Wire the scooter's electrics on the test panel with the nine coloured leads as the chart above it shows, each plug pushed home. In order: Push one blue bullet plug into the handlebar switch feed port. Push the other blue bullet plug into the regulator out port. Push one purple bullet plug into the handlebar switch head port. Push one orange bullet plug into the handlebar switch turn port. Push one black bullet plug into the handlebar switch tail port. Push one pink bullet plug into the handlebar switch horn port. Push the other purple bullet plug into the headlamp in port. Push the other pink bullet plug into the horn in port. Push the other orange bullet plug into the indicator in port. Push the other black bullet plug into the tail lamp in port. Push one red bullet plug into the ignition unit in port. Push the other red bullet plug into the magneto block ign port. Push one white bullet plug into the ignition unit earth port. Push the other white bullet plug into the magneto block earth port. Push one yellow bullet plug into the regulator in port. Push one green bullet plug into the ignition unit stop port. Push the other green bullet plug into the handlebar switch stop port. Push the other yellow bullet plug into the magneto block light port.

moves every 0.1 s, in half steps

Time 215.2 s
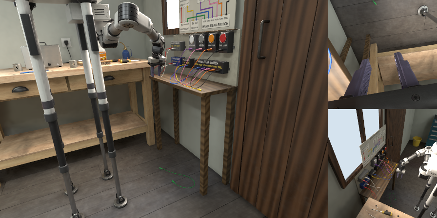C519 R483560588486597522415500448039e462474494

R500550500e500548500
R500558500e503552500
R500556500e503552500
R501548502e500548500
R500546500e500548500
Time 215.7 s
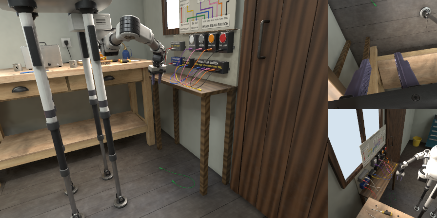C519 R483573588486597522415500448039e463487494

R500546500e500546500
R500548500e500546500
R500548500e500546500
R500544500e500546500
R500540500e499542498
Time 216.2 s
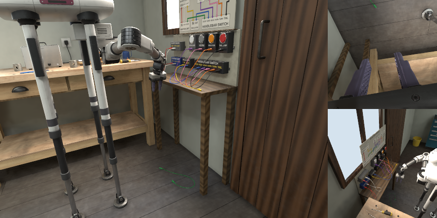C519 R483585588486597522415500448039e463499494

R500538500e500540500
R500540500e500540500
R500544500e500542500
R500546500e500546500
R500546500e500546500
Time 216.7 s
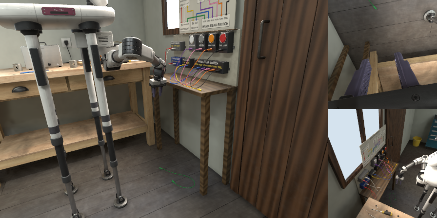C519 R483596588486597522415500448039e463509494

R500544500e500544500
R500542500e500542500
R500540500e500540500
R500538500e500540500
R500538500e500540500
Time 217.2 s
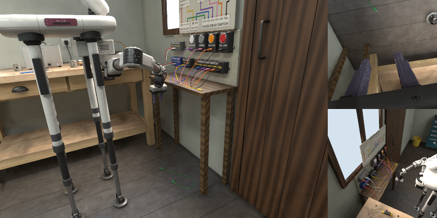C519 R483607588486597522415500448039e463520494

R500540500e500540500
R500540500e500540500
R500538500e498538501
R500532500e496536501
R500522500e496526501
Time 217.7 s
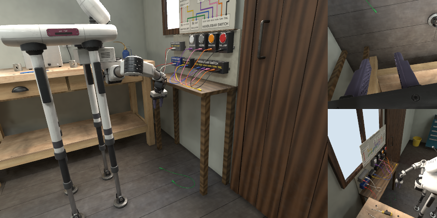C519 R483616588486597522415500448039e462530494

R500510500e497514500
hold
hold
hold
R500506500
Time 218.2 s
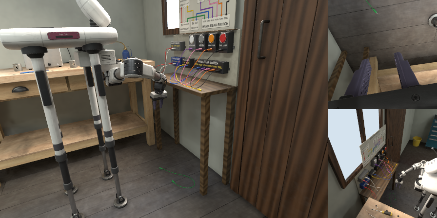C519 R483618588486597522415500448039e462532494

R500512500e500512500
R500524500e500524500
R500534500e500536500
R500544500e502542499
R500554500e503548500
